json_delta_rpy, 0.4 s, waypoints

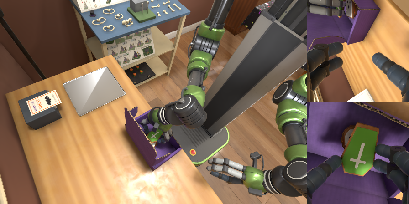R 496 1 858, 11 6 -99, -48 88 0, 44, tips 0 -31 145, 12 32 147, -12 28 147. L 416 222 926, 48 -68 -56, -24 51 -83, 40, tips 0 29 146, 12 -28 147, -12 -28 147. Base. Camera 680 145 1486, -36 -37 -86, -82 56 11

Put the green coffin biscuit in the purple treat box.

{"right": {"position": {"x": 3.9, "y": 2.2, "z": -28.0}, "rotation": {"roll": -3.5, "pitch": 6.5, "yaw": -0.2}, "grip": 0.24, "thumb": {"thumb_x": 0.0, "thumb_y": 8.6, "thumb_z": -1.1}, "index": {"index_x": 0.0, "index_y": -7.4, "index_z": -1.1}, "middle": {"middle_x": 0.0, "middle_y": -6.6, "middle_z": -1.2}}, "left": {"position": {"x": -0.6, "y": -0.2, "z": 0.3}, "rotation": {"roll": 0.1, "pitch": 0.1, "yaw": -0.7}, "grip": 0.31, "thumb": {"thumb_x": 0.0, "thumb_y": -0.3, "thumb_z": -0.3}, "index": {"index_x": 0.0, "index_y": -0.1, "index_z": -0.1}, "middle": {"middle_x": 0.0, "middle_y": -0.1, "middle_z": -0.1}}, "base": {"forward": -0.1, "left": -0.2, "turn_left": 0.0}}
